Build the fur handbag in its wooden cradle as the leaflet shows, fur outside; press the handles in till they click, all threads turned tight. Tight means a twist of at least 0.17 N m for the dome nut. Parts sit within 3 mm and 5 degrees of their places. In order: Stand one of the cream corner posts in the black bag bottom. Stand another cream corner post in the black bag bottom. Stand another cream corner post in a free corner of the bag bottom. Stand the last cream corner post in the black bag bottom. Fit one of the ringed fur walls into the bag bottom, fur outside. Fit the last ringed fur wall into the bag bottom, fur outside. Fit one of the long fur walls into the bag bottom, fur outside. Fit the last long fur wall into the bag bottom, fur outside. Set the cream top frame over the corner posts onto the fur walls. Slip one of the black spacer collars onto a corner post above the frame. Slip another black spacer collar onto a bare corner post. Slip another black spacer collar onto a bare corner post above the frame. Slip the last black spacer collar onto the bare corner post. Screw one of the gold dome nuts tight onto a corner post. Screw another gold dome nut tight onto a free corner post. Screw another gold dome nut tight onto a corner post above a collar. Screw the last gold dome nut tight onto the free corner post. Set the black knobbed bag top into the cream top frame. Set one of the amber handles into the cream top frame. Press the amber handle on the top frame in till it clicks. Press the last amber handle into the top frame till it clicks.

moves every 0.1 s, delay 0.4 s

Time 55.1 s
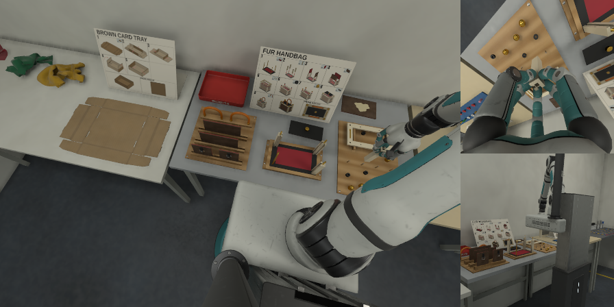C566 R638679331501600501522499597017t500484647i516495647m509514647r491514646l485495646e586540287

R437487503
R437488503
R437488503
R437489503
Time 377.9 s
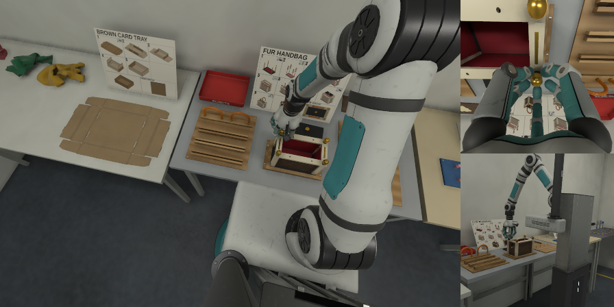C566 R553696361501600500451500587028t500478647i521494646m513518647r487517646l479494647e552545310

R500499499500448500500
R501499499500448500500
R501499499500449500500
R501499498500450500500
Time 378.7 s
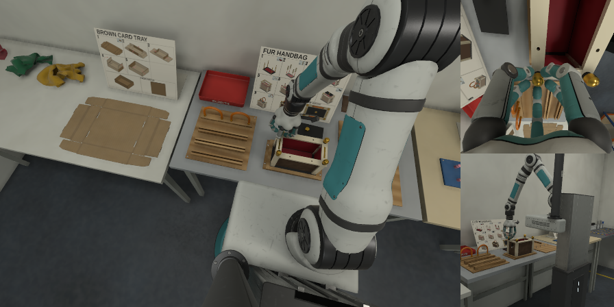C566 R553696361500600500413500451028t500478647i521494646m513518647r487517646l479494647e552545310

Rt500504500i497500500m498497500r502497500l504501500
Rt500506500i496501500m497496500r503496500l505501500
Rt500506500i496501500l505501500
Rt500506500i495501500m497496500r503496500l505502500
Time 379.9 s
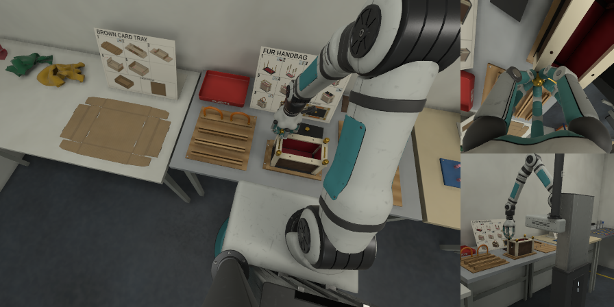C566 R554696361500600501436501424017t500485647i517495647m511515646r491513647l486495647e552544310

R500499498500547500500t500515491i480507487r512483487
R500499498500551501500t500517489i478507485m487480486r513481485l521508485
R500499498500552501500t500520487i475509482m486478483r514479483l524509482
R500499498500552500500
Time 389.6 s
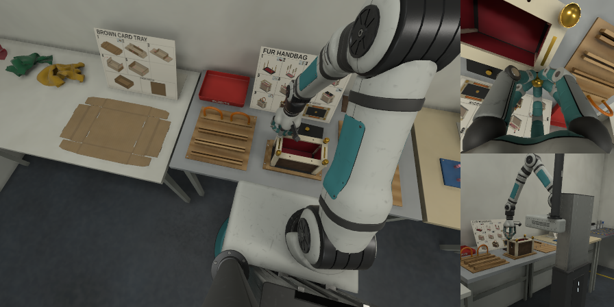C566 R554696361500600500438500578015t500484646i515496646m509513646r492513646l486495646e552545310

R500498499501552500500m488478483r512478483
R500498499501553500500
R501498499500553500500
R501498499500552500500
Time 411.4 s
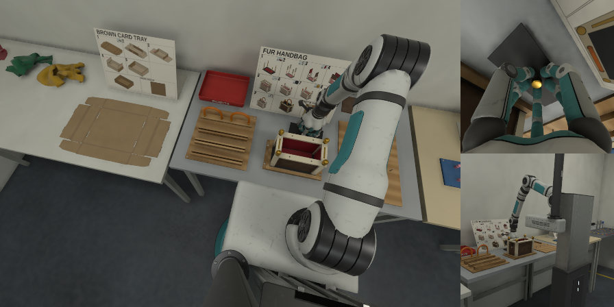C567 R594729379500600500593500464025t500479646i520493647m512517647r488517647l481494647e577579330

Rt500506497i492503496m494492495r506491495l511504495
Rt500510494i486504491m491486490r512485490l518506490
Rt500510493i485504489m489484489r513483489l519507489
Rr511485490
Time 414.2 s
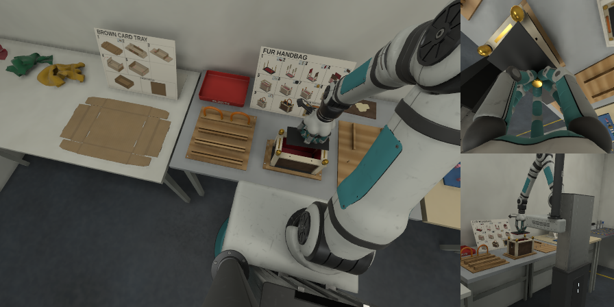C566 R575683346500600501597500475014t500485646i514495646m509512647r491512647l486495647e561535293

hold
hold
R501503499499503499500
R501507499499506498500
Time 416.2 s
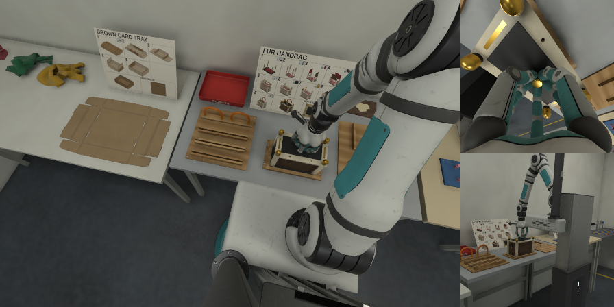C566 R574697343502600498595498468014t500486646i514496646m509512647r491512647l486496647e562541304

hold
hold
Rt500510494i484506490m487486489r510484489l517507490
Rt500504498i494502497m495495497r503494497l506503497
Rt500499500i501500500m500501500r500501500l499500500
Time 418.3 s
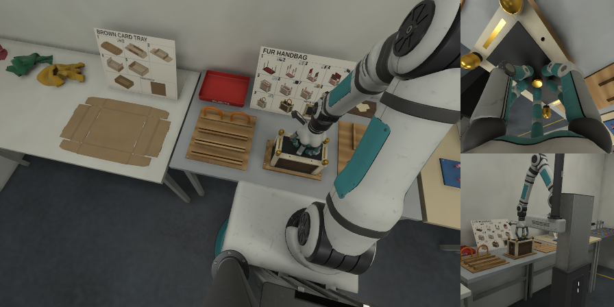C566 R574697343502600498595498468034t500475646i524492646m515520646r485521647l476492647e563541304

R501488499
hold
R501498499
hold
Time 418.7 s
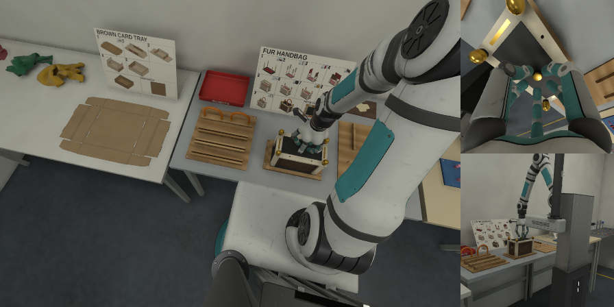C566 R574691343502600498595498468034t500475647i524492646m515520646r485521647l476492647e561538299

hold
hold
Rt500490504i512496504m505507504r495507503l487496504
Rt500470507i539487506m518524507r483524506l460487505
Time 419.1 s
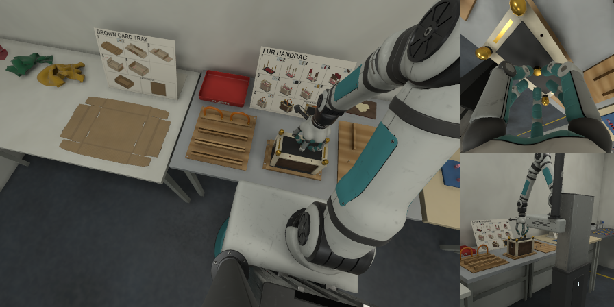C566 R574688343502600498595498468034t500475647i524492646m515520646r485521647l476492647e561536296

Rt500450504i572477493m529540504r470541503l437480497
Rt500450497i572477482m531542497r468544497l427476480
Rt500463493i548484481m523532493r477532493
hold
Ri512496490r495506497l487496490
Rl494498495
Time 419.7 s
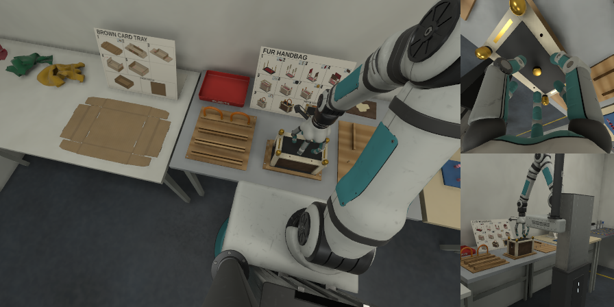C566 R574688343502600498595498468087t500447654i559481653m530541653r470541653l442481653e561536297

hold
Rt500502500m499499500r501499500
R500498499t500508500m497496500r503496500
R499496500500499500500t500511500m495494500r505494500
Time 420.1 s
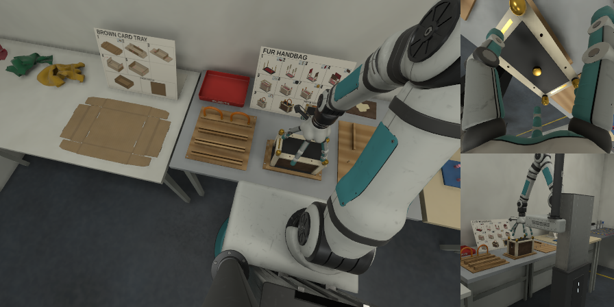C566 R574688343502600498595498468158t500411647i608465634m552572647r448572647l390464632e561536296

R497494502500497501500t500511500m494492500r506492500
R494493504500495501500t500509500m494492500r506492500
R489493507500492500500t500506500m494491500r506492500
R485495510500488500500t500504500m494491500r506492500
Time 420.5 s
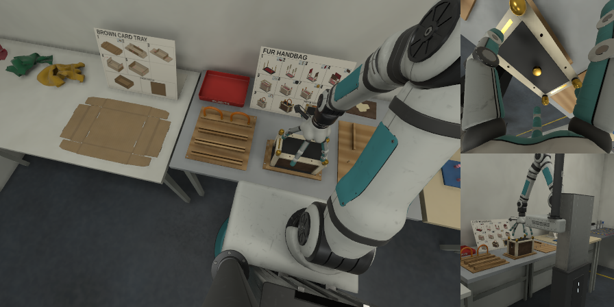C566 R574688343502600498595498468158t500413647i613463629m551571647r448571647l387463629e561536296

R481497514500485501500t500504500m494491500r507491500
R478498517500483501500t500506500m493491500r507491500
R476499519500481501500t500507500m493491500r507491500
R474501519500480501500t500508500m493491500r507491500
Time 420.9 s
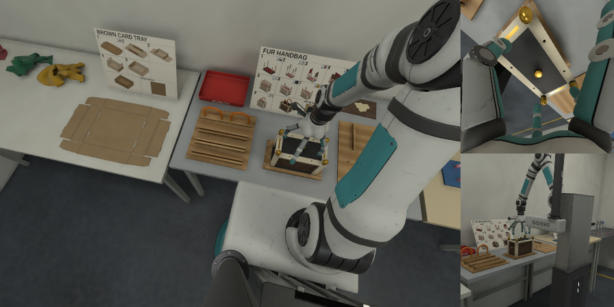C566 R571685346502600498597498475134t500426647i613463629m544561647r456561647l387463629e559536295

R473502520500479501500t500508500m493490500r507490500
R474502520501479501500t500508500m493490500r507490500
R474503520501480501500t500508500m493490500r507490500
R474504520500480501500t500508500m493490500r507490500
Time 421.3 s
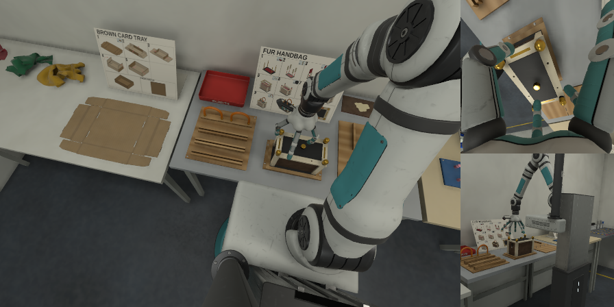C566 R562685353501600498600499501112t500432647i613463629m536550647r464551647l387463629e555537299

R474504519500480501500t500509500m493490500r507490500
R474504520501480501500t500510500m493490500r507490500
R474505520501480501500t500511500m493491500r507491500
R475506519500480501500t500511500m493491500r507491500
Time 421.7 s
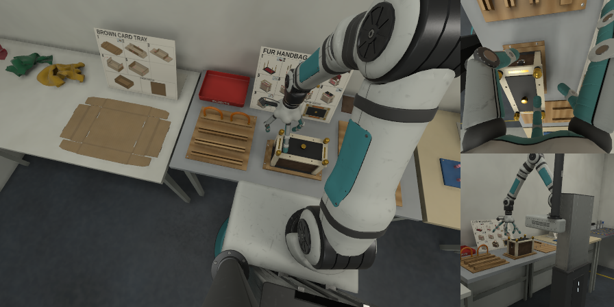C566 R550686363501600499595499532087t500442647i613463629m528539647r472539647l387463629e549540304

R475506520500480501500t500511500m497495500r503495500
R474507520501480501500t500511500m497496500r503495500
R474508520501480501500t500511500
R475508519501480501500t500506500
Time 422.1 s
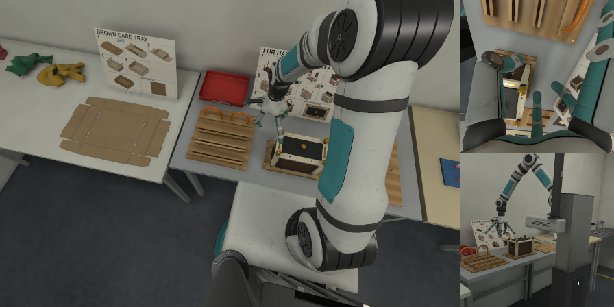C566 R538689372501600499580500560060t500454647i613463629m520528647r480528647l387463629e544545311

R476508518500481501500t500506500
R477509517500482501500t500503500r500500499
R480510515501484500500
R483510513501487500500
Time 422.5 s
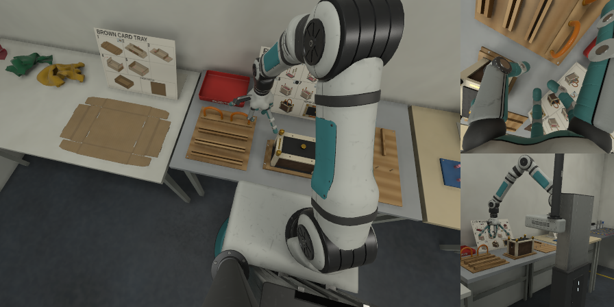C566 R527692382501600499558501581041t500468647i613463629m516522647r484522647l387463629e538552317

R487509510501490501500t500501499
R491508506501493501500
R495506503500496500500
R498505501500498500500
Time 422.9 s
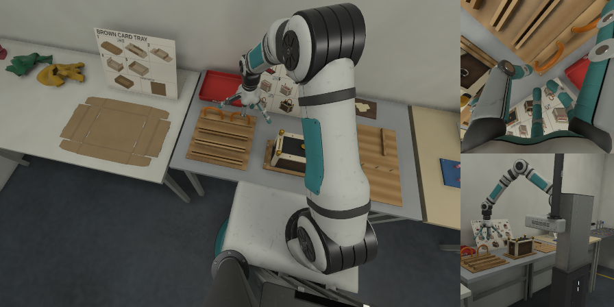C567 R517697390501600499534501594036t500473647i613463629m515521647r485521646l387463629e533559322

R500502500
hold
hold
hold
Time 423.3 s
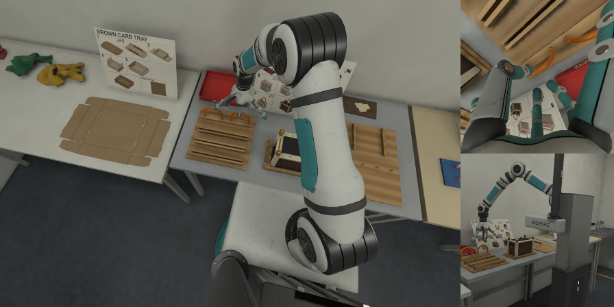C567 R512701393500600499523501597036t500474646i613463629m515521647r485521646l387463629e531565325

R501499499
hold
R501498499
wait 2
R501503499
R501507499501500500500
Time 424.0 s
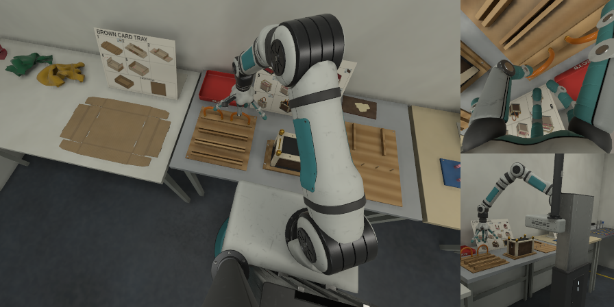C567 R512702394500600499522501598036t500474646i613463629m515521647r485521646l387463629e530565326

R501512499
R500515499
R500512499
R501508499
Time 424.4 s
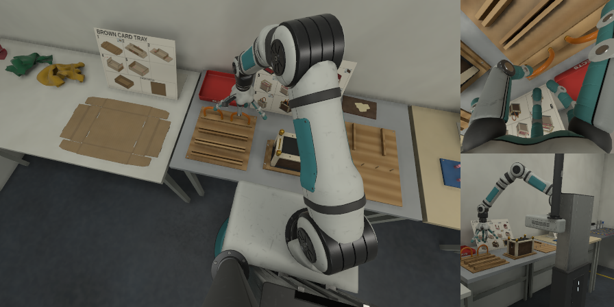C567 R512702394500600499522501598036t500474646i613463629m515521647r485521646l387463629e530565326

R501503499
hold
Rt500501501m499498500
Rt500504501m497495500r502497501
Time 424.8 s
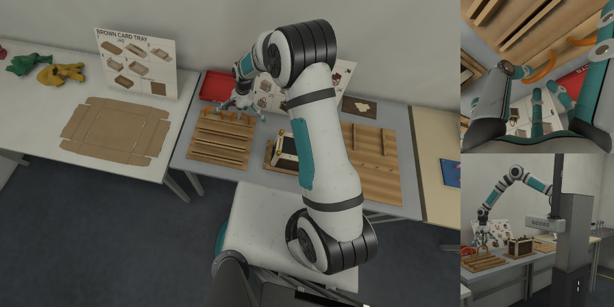C567 R512708394500600500522500598036t500474646i613463629m515521647r485521646l387463629e530569328

hold
Rt500506499m496495499r503496500
Rt500506499m496495499r504495499
Rt500506500m496496500r504495500
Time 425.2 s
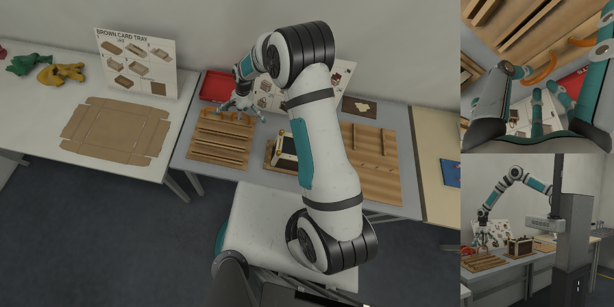C567 R512709394500600500522500598035t500475647i613463629m515520647r485521646l387463629e530570328

Rm497496500r503496500
Rt500505500m497496500r503496500
Rt500505500m497495500r503495500
Rt500505500m497495500r503496500
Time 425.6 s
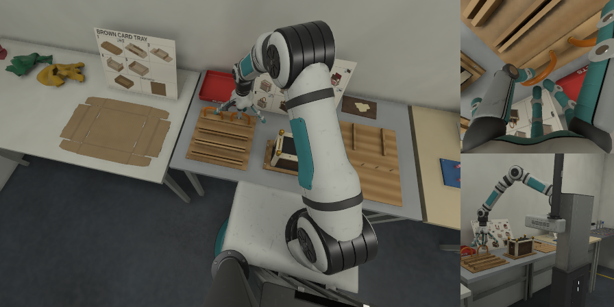C567 R512709394500600500522500598022t500482646i613463629m511515646r488516647l387463629e530570328

Rt500500499m500499500r503495500
Rt500503498m498497498r501498499
Rt500515491i497501503m492489492r507490493l503501503
Rt500526483i495501504m486481485r513483486l506502505
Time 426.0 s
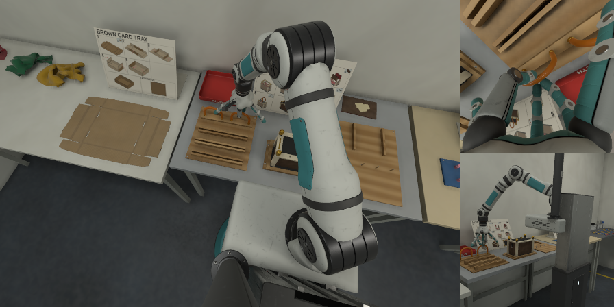C567 R512709394500600500522500598012t500486647i613463629m508511648r491512647l387463629e530570328

Rt500532475i494502505m483476478r517477479l506502505
Rt500530476i494502505l506502505
Rt500529477i494502505m484475478l506502505
Ri494502505l506502505
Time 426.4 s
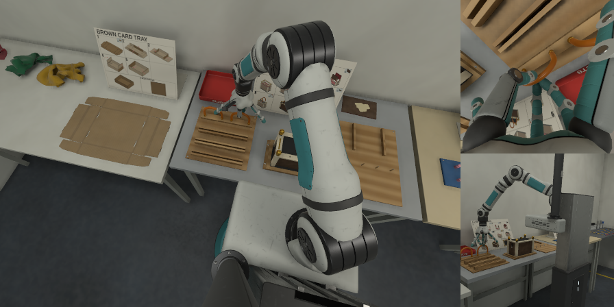C567 R512709394500600500522500598008t500487647i612464630m507510647r493510647l388463630e530570328

Ri494502504l506502504
R501498499i494502504m485475479l506502504
R501493499i494502504l506502504
R501486498i493502504l507502504
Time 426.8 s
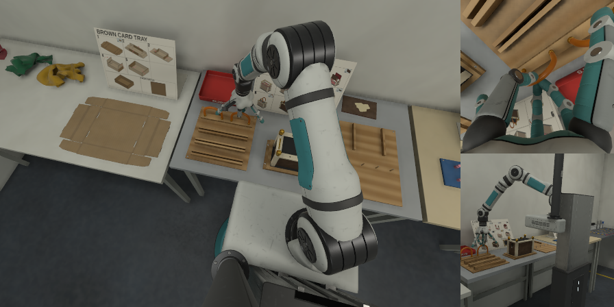C567 R512709394500600500522500598006t500489646i605466636m506510646r494510646l396466636e530570328

R504477496i493502504r515477479
R510469493i494502503
R522463488i495502503l503502502
R532462481
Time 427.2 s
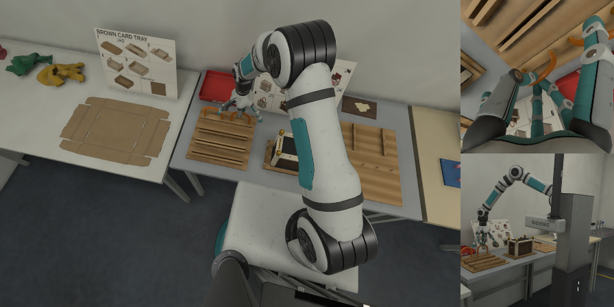C567 R512707394500600500522500598006t500489646i598468641m506510647r494510646l403468641e530569328

R539463476
R543465474
R546468473
R547470473t500524480m484480480r515480481
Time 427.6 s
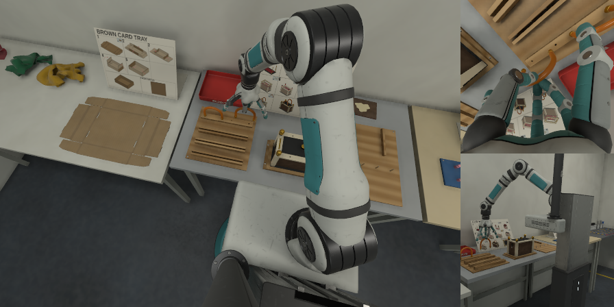C567 R519694390500600501522499598006t500489646i591471644m506510647r494510646l408470644e534559322

R548473472499501500500t500521483m484482482r515483483
R549475471t500492505i523492484m500503502r499504503l478492484
R550478471t500495505m498500502r501502503
R550481471t500497504m497499502r502501502l482494486
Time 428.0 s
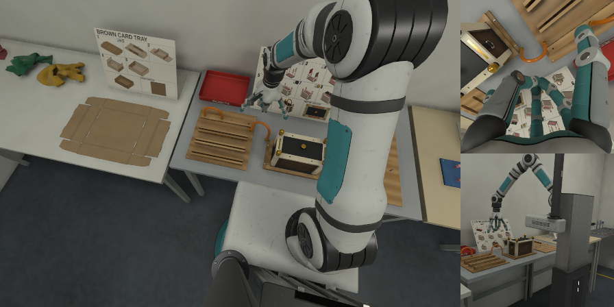C566 R537679379500600501522499598000t500496641i589471645m506504644r494505644l409471645e543545310

R549488471t500501502m495496503r504498501
R546496473t500504500r505496502
R535507480t500509495i500501500m492491494r508492496l501500501
R517509490t500521486i495502504m483479485r514483485l504501504
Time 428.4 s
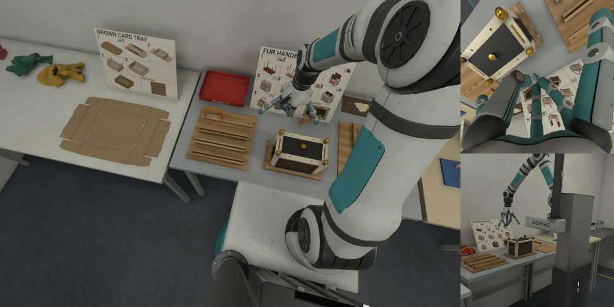C566 R558669367499600501523500597002t500492646i608465633m506506647r493507647l391464633e552535296

R504504497t500527479i494502505m479474479r518478477l506502505
Rt500520486i494502505m482480485r515484484l506502505
R500499498500500500500t500512491i494502505m487486489r511489489l506502505
Rt500506496i494502505m491492494r507495494l506502505
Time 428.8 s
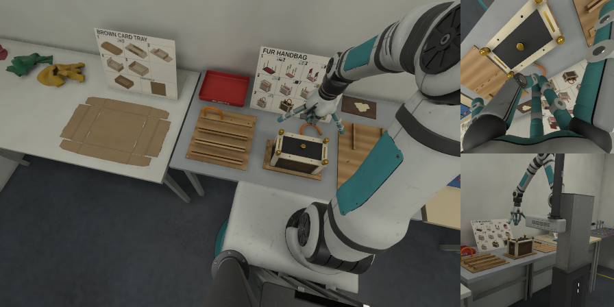C566 R574669357499600500523500597000t500494646i611464630m506504650r494504649l388464630e558532289

Rt500499499i494502504m495498497r504499497l506502504
R502500501t500498500m496499498r503500498
R505502504t500493500i503499498m500504499r500504499l497499497
R510508509t500487501i511496492m505511500r496510500l490497492
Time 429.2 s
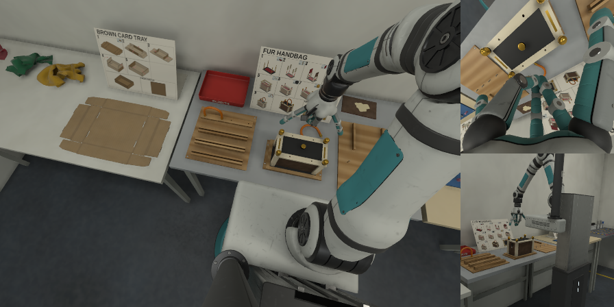C566 R574670357499600500523500597000t500496645i604466636m506504650r494505648l395466636e558532289

R516519516t500485501i512496491m503509495r494512500l488496491
R521531523500501500500i508497493m506511498r495509500l491497493
R525540528
R527545531501501500500t500499500m504505500
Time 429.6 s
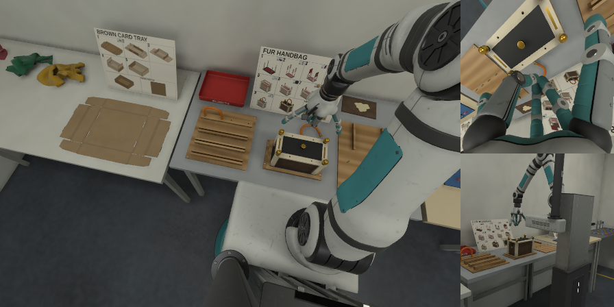C566 R576671359499600500523500597002t500491645i602467638m506506650r493507647l398467637e559533291

R527548531501501499500t500500501i502499498
R527548529501501499500t500501501m500500499r500499500
R526549529m500499500
R524547527501501499500i501500499r501499500
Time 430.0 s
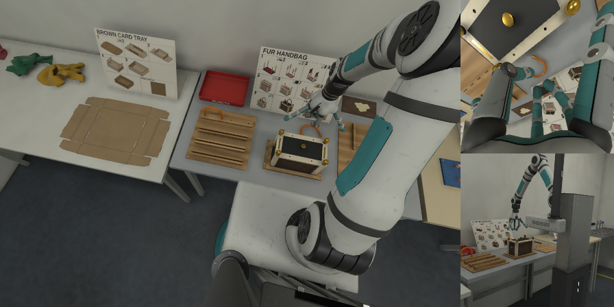C566 R585685369499600499524501597026t500479646i611464631m512517647r488517647l387463629e565542305

R521542523t500501500r501499500
R516533517502501500500
R509522510
R504512504
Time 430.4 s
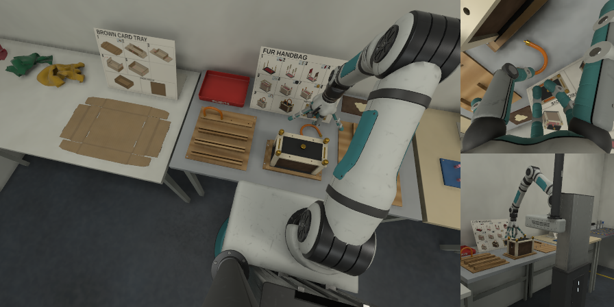C567 R597707382499600499525501597026t500479647i613463629m512517646r487517647l387463629e574562322

R502504501
hold
R500499500
hold
